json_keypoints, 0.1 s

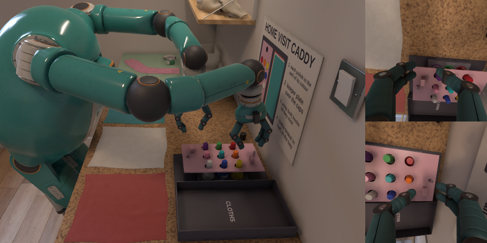R 627 -245 903, 17 6 -98, 97 15 17, 40, tips 0 -30 146, 12 28 147, -12 28 147. L 457 -143 899, 1 -1 -100, 100 3 1, 40, tips 0 29 145, 12 -28 147, -12 -28 147. Base. Camera 360 -953 1411, 7 85 -52, 100 -6 3
{"right": {"points": [606.6, -251.9, 1021.1, 597.3, -249.3, 897.7, 656.1, -240.1, 908.3], "thumb": [0.0, -29.5, 145.9], "index": [11.5, 28.1, 146.9], "middle": [-11.5, 28.0, 146.8]}, "left": {"points": [455.6, -141.8, 1019.2, 487.1, -142.3, 899.6, 427.4, -144.3, 898.8], "thumb": [0.0, 28.9, 145.4], "index": [11.5, -28.0, 146.5], "middle": [-11.5, -27.9, 146.8]}, "base": [0.0, 0.0, 0.000]}

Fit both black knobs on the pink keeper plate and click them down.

{"right": {"points": [605.2, -236.1, 1021.1, 596.7, -237.7, 897.6, 653.7, -219.6, 908.4], "thumb": [0.0, -29.2, 145.8], "index": [11.5, 28.2, 146.8], "middle": [-11.5, 28.1, 146.8]}, "left": {"points": [458.4, -94.8, 1017.1, 489.7, -95.2, 897.4, 429.6, -99.2, 896.9], "thumb": [0.0, 29.0, 145.3], "index": [11.5, -27.8, 146.5], "middle": [-11.5, -28.3, 146.7]}, "base": [0.0, -0.1, 0.000]}
